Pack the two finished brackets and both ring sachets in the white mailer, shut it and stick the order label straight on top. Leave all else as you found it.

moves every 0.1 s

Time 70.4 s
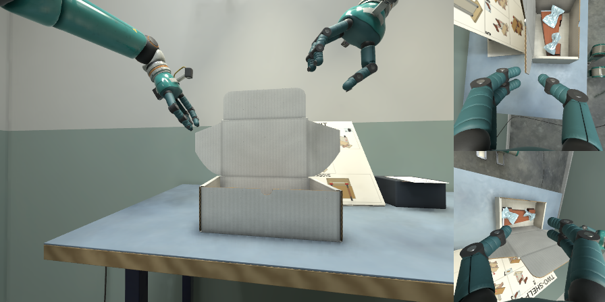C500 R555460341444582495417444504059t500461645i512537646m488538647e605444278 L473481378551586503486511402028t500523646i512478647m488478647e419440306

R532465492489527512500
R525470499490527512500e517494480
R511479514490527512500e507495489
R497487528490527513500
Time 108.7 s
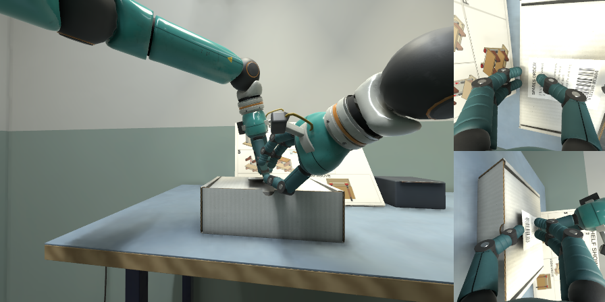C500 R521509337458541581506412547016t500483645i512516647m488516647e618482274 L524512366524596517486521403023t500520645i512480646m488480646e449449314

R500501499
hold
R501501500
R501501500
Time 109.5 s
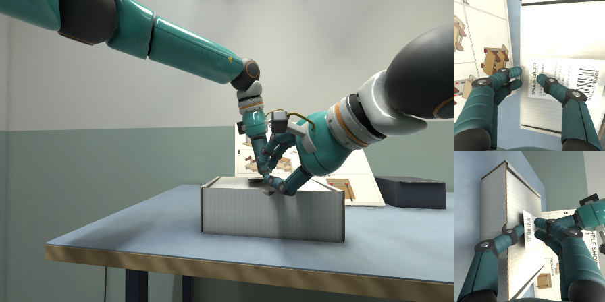C500 R521509336458541581506412547016t500483645i512516647m488516647e618482274 L524512366524596517486521403023t500521645i512480646m488480646e449449314

hold
hold
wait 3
R500501502
hold
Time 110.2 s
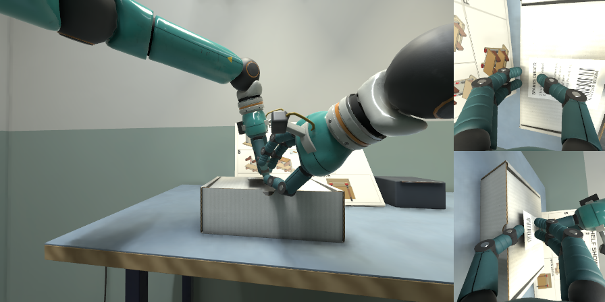C500 R520509336458541581506412547016t500483645i512516647m488516647e618482274 L524512366524596517486521403023t500521645i512480646m488480646e449449314

hold
hold
hold
hold
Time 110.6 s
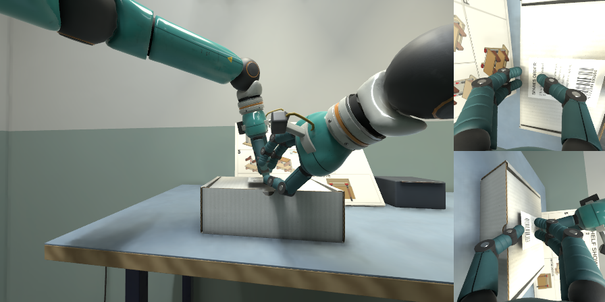C500 R520509336458541581506412547016t500483645i512516647m488516647e618482274 L524512366524596517486521403023t500521645i512480646m488480646e449449314

hold
R503500493t500495501i500505500m500505500e504496496
R508498486499500500500t500486501i500514500m500514500e509492491
R519490486497501500500t500484500i500516500m500517500e515481483
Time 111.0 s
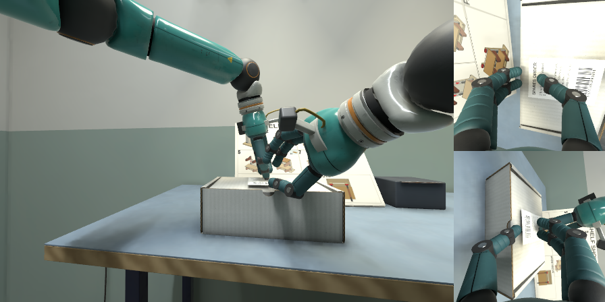C500 R522509333458541581506412548025t500478646i512520647m488520647e620481272 L524512366524596517486521403023t500521646i512480646m488480646e449450314

R529483490494502500500 L499509501t500508502
R537479497491502499500 L500501501
R542480503489502499500 L500494499499500502500
R543480509489502499500t500499500 L505491490495499509500
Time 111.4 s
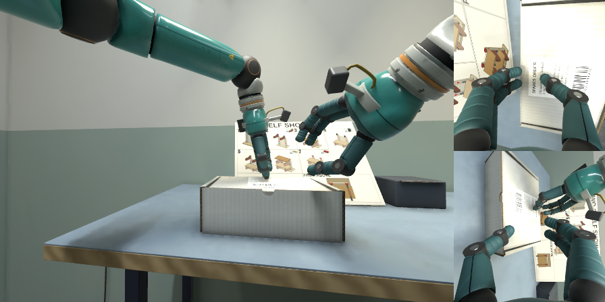C500 R540500331462553576507420559049t500466645i512532647m488533647e630466258 L523510365521597515485518403030t500527647i512480646m488480646e450449313

R544481511489502499500 L509492480491498516500t500498499
R545482512488503500500 L510501476491498516500t500494498
R544483513488503500500 L507509480494499511500t500494498
R542483513488502499500 L503514489497499506500t500496499
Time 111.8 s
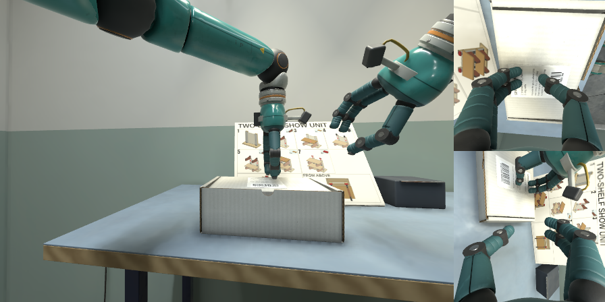C500 R560492337465565567509431572050t500466645i512533647m488533647e633457246 L527511356501600504485504401025t500523646i512480646m488480646e465449311

R542483513488502499500e500490493 L500515497
R541483512489502499500e498490498 L500510500
R538485511490502499500e498496503 L500505501
R530489510491502499500e497498507 L500497501t500499500i500501500m500502500
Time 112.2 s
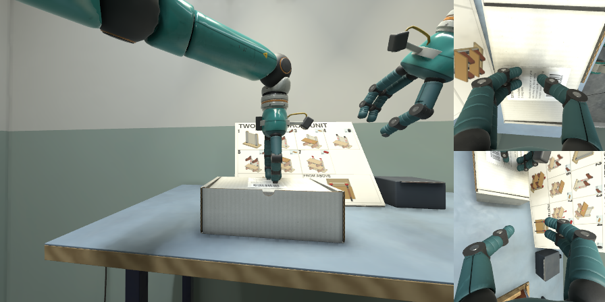C500 R576485342468575558510442581050t500466645i512533647m488533647e633454245 L527513356500600504486504401024t500521645i512480646m488480646e466450311

R521493507494501500500 L498490499t500496499i500504499m500504499
R511496503 L484491489t500500501i500500501m500499500
R503498500499501499500 L469499477t500501501e455478502
R499500500 L470506478t500502501i500498501m500498501
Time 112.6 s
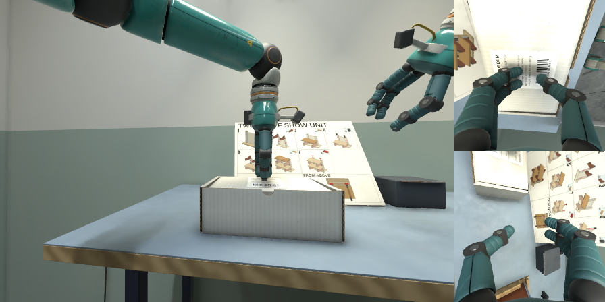C500 R582483343469579554511447584050t500466645i512533647m488533647e632454246 L518511350500600504486504401023t500521646i512480647m488480646e456444311

R499500501500500500500 L486512489
L498512498
L501507500
L501502500
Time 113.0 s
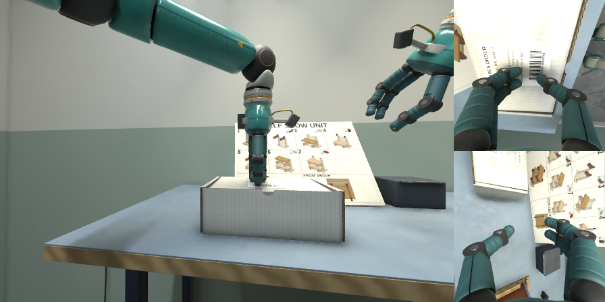C500 R582483344469578554511447584050t500466645i512533647m488533647e632454247 L516513348500600504486504401023t500520645i512480647m488480647e451444311

L501493500
L501484500t500510501i500491500m500491500
L500477500t500514500i500487500m500487500
L492474501500500499500t500512500
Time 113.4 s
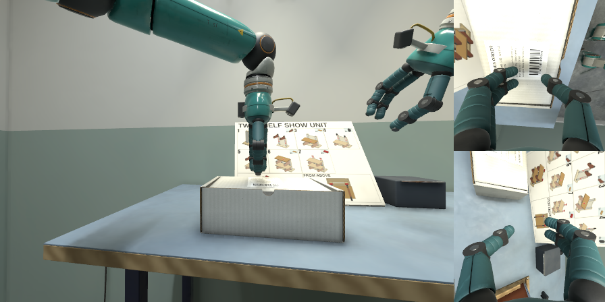C500 R582483344469578554511447584050t500466645i512533647m488533647e632454247 L516506348500600504486504401042t500531646i512471647m488471647e451441310

L481471503501501497500
L469474504502501495500
L459481504503501494500e451488492
L455486504503501493500e446492489
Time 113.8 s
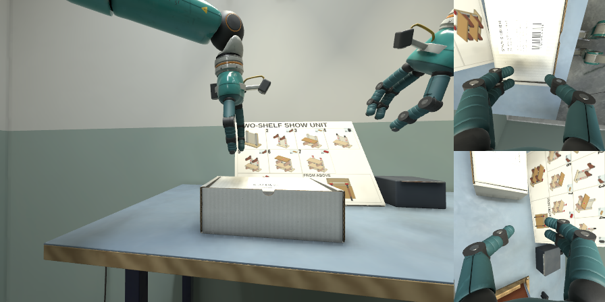C500 R582483344469578554511447584050t500466645i512533647m488533647e632454246 L501496349508599508485509402050t500534646i512467647m488467647e436436308

L454486505503501493500e446497487
L454487505503500493500e448501485
R500501500 L454487505503500493500e452503483
L455488505503501494500e455505481
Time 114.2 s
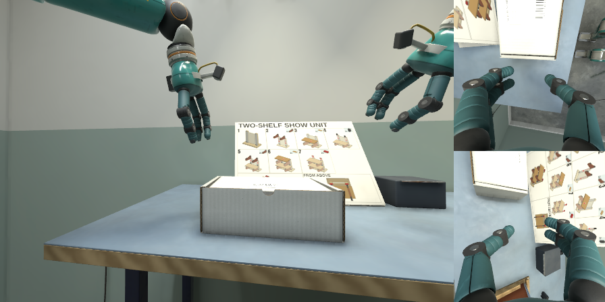C500 R582483344469578554511447584050t500466645i512533647m488533647e632454246 L481490351519597513486516402050t500534646i512467647m488467647e413436301

L457488505503501494500e460506481
L464489504503501495500e469505483
L473493503502500496500
L484496502501500498500
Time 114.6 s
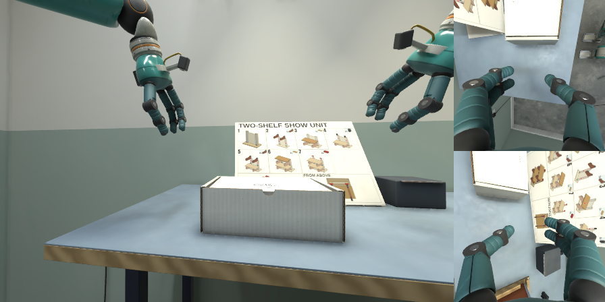C500 R582483343469578554511447584050t500466645i512533647m488533647e632454246 L467486353527595517486521403050t500534646i512467647m488467647e398438293

L493498501
hold
hold
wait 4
R500500499
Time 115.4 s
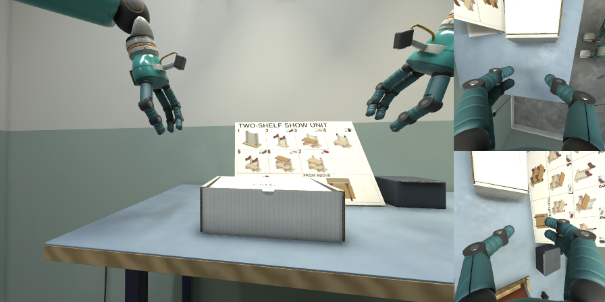C500 R582483343469578554511447584050t500466645i512533647m488533647e632454246 L466486353526595516486521403050t500534646i512467647m488467647e397438293

hold
hold
hold
hold
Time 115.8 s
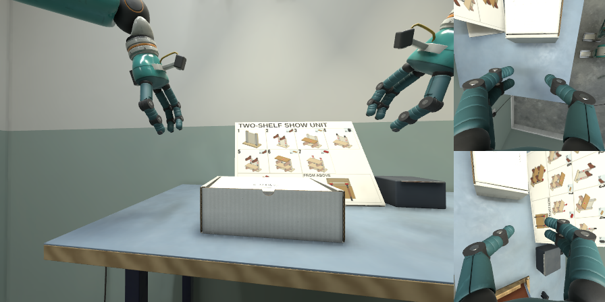C500 R582483343469578554511447584050t500466645i512533647m488533647e632454246 L466486353526595516486521403050t500534646i512467647m488467647e397438293

hold
hold
hold
hold
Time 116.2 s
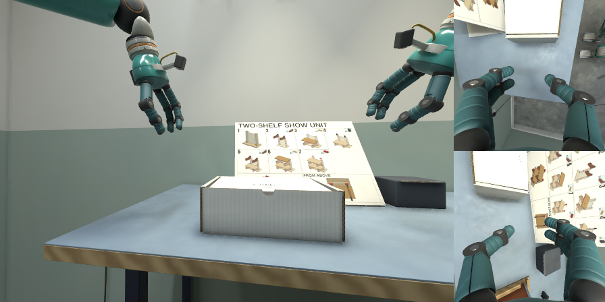C500 R582483343469578554511447584050t500466645i512533647m488533647e632454246 L466486353526595516486521403050t500534646i512467647m488467647e397438293

done
